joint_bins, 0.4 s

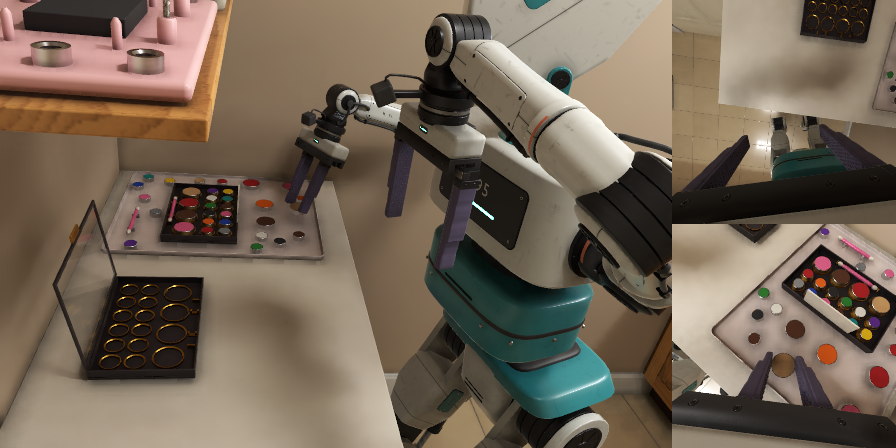R joints 116 136 -103 133 -93 85 -18, 248 -477 53, 37 10 -92, 27 -96 0, 42. L joints 126 25 -79 109 -50 101 -89, 290 64 293, 0 0 -100, 0 -100 0, 128. Torso joints 302. Base. Camera 713 643 683, -40 -78 -49, -91 40 11

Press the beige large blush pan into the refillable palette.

138 62 102 137 105 114 231 64 129 128 128 128 129 129 128 255 127 128 128 128
